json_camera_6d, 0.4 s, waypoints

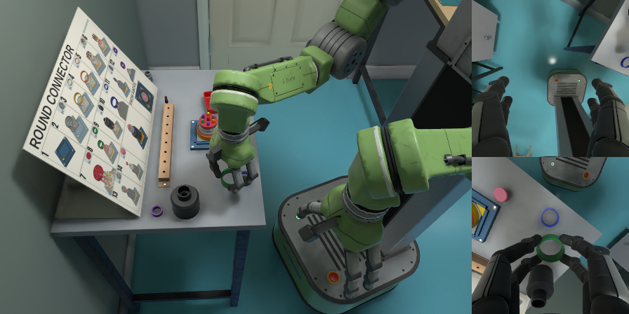R -11 42 820, -4 59 81, 64 63 -43, 26, tips 19 -20 146, 18 22 146, -18 22 146, -18 -21 146. L 163 149 608, -4 58 81, -40 -76 52, 126, tips 18 74 147, 18 -74 147, -18 -74 147, -18 74 147. Base. Camera 749, 4 -58 -81
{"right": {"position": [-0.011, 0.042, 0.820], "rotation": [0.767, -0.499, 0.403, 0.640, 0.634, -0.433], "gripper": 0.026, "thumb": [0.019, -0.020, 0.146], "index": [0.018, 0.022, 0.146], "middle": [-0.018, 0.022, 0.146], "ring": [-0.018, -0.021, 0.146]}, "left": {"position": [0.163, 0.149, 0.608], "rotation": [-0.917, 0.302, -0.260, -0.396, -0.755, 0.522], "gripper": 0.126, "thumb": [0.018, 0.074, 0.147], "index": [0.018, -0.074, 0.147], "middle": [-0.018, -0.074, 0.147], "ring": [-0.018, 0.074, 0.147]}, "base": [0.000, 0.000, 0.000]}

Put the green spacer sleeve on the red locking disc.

{"right": {"position": [-0.043, -0.055, 0.846], "rotation": [0.773, -0.496, 0.396, 0.633, 0.644, -0.430], "gripper": 0.012, "thumb": [0.018, -0.008, 0.142], "index": [0.018, 0.007, 0.141], "middle": [-0.018, 0.006, 0.141], "ring": [-0.018, -0.006, 0.141]}, "left": {"position": [0.163, 0.148, 0.608], "rotation": [-0.917, 0.302, -0.260, -0.396, -0.754, 0.524], "gripper": 0.126, "thumb": [0.018, 0.074, 0.147], "index": [0.018, -0.074, 0.147], "middle": [-0.018, -0.074, 0.147], "ring": [-0.018, 0.074, 0.147]}, "base": [0.000, 0.000, 0.000]}
